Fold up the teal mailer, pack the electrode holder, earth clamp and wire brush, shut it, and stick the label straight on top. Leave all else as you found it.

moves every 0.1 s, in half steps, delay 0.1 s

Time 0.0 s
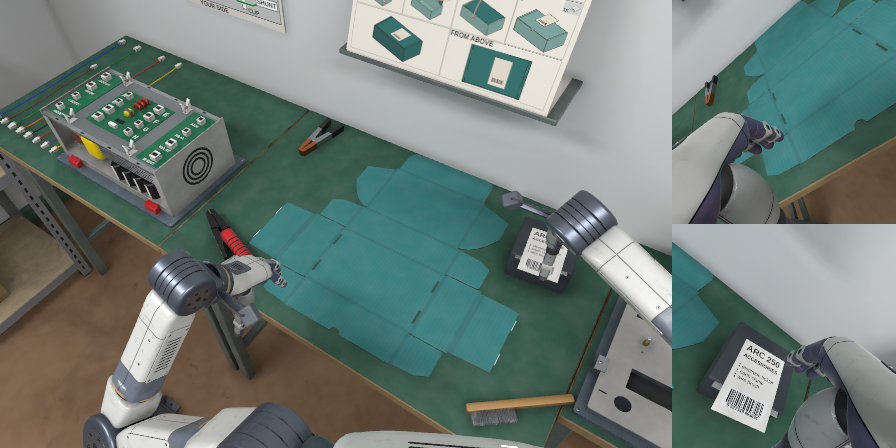C549 R592688391500600500555500583096t515488623i521606624m504606625r487607622l472604602e621656300 L458693371500600500444500417096t515512623i521394624m504394625r487393622l472396602e404708321

hold
R500496500 L500496500
R500486500e500486500 L500486500e500486500
R500472500e500472500 L500472500e500472498
R500458500e500460500 L500460500e500460500
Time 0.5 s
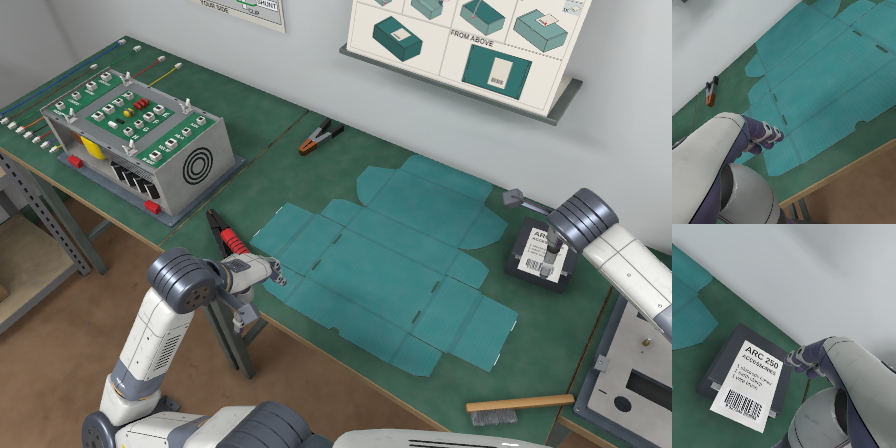C549 R592686391500600500555500583096t515488623i521606624m504606625r487607622l472604602e621655300 L458691371500600500445500417096t515512623i521394624m504394625r487393622l472396602e403707321

R500452500e498454500 L500452498e498454506
R500450500e498452500 L500450500e498452508
R500458500e500458500 L500456502e500458504
R500460500e500460500 L500460500e500460500
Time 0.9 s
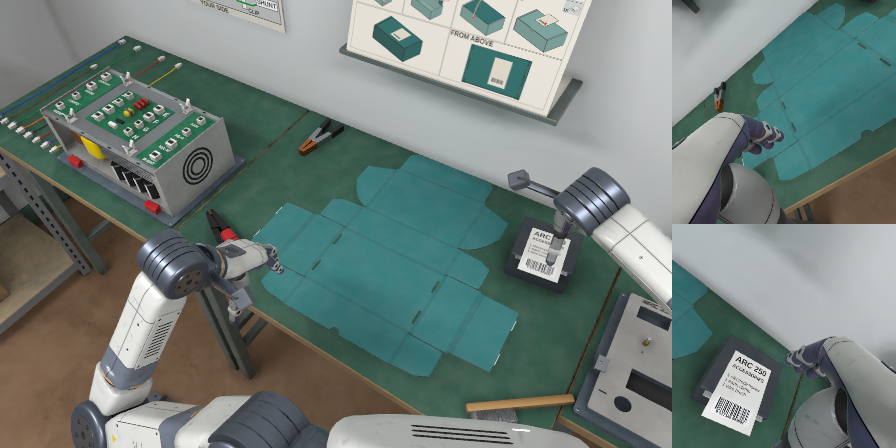C549 R592676391500600500555500583096t515488623i521606624m504606625r487607622l472604602e621646300 L458681371500600500445500417096t515512623i521394624m504394625r487393622l472396602e403698322

R500460500e500460500 L500460500e500460500
R500460500e500460500 L500460500e500460500
R500458500e500460500 L500458500e500458500
R500460500e500460500 L500460500e500460498
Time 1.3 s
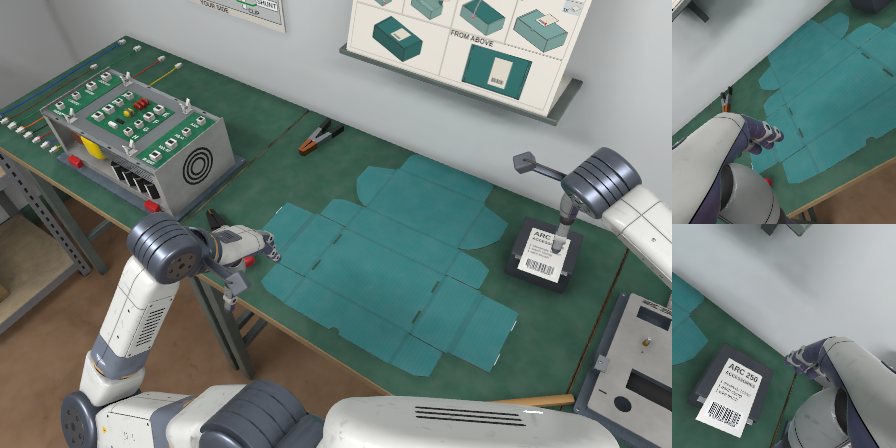C549 R592667391500600500555500583096t515488623i521606624m504606625r487607622l472604602e621637300 L458672371500600500444500417096t515512623i521394624m504394625r487393622l472396602e403689322

R498460500e500460500 L500460500e500460498
R500462500e500460500 L500460500e500460498
R500460500e500458500 L500460500e500458498
R500460500e500460500 L500462500e500460498
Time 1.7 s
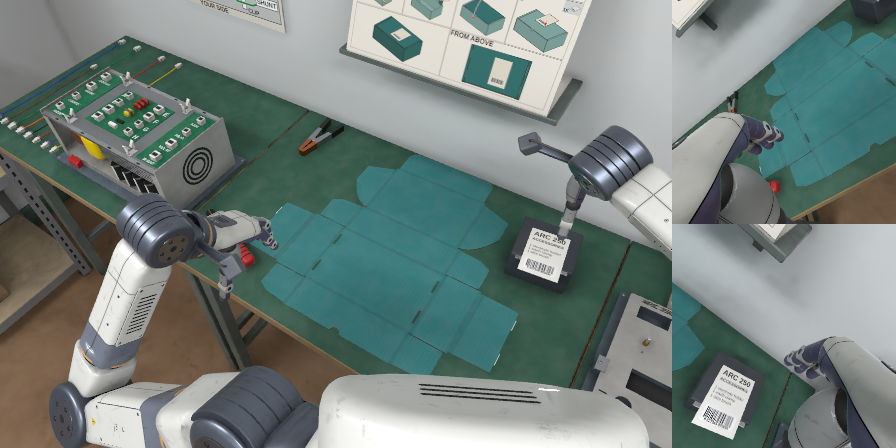C549 R592659391500600500555500583096t515488623i521606624m504606625r487607622l472604602e621629300 L458663371500600500444500417096t515512623i521394624m504394625r487393622l472396602e403680322

R500468500e502466500 L500470500e502468494
R500482500e502476500 L500480500e504478490
Le502492494
hold
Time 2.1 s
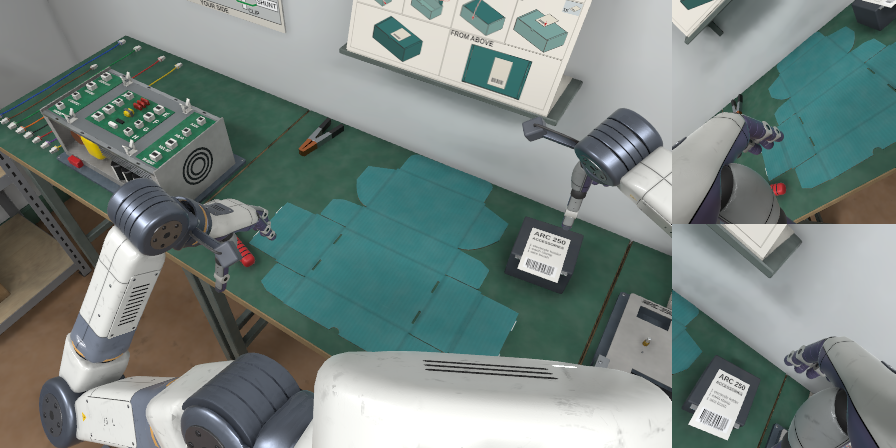C549 R592653391500600500555500583096t515488623i521606624m504606625r487607622l472604602e621621300 L458658371500600500444500417096t515512623i521394624m504394625r487393622l472396602e403673321

hold
hold
hold
B500502500
B500509500
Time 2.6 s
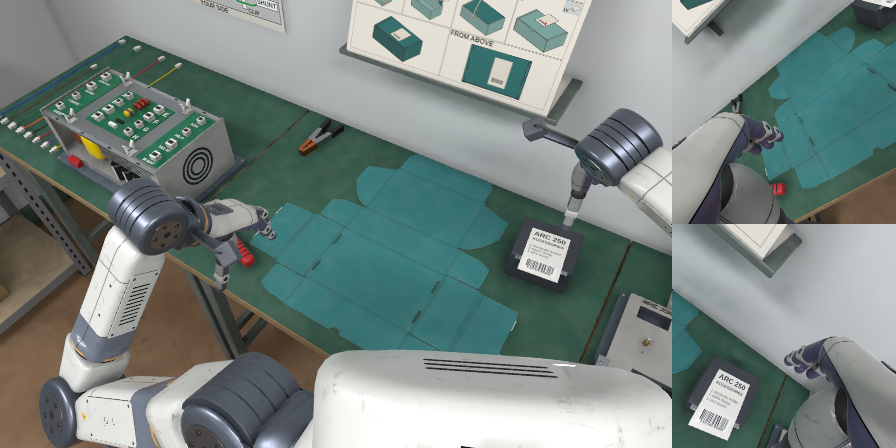C549 R592653391500600500555500583096t515488623i521606624m504606625r487607622l472604602e621621300 L458658371500600500444500417096t515512623i521394624m504394625r487393622l472396602e403673321

B501520500
B501531499
R492500506 B501541499
B502550499
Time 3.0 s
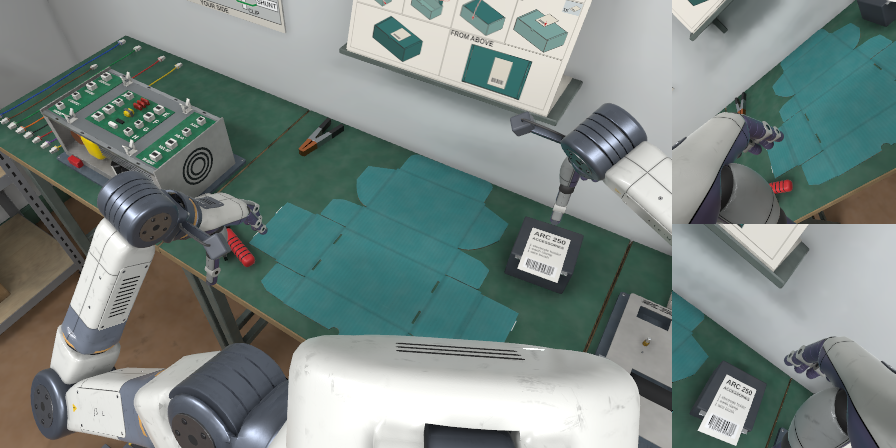C549 R586653395500600500556500583096t515488623i521606624m504606625r487607622l472604602e614621304 L453657375500600500444500417096t515512623i521394624m504394625r487393622l472396602e397673325

B502557499
B501562499
B501564499
B502566499
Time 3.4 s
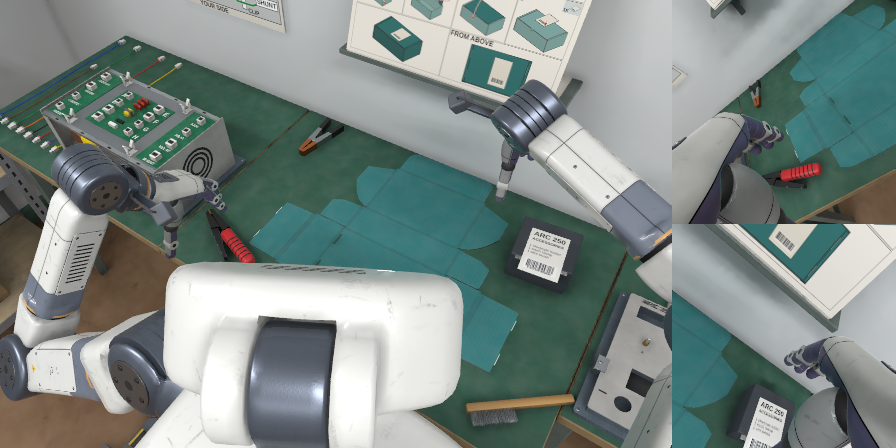C549 R567653409500600500556500583096t515488623i521606624m504606625r487607622l472604602e595621318 L433658390500600500444500417096t515512623i521394624m504394625r487393622l472396602e378673340

B502564499
B502562499
B501558499
B501551499
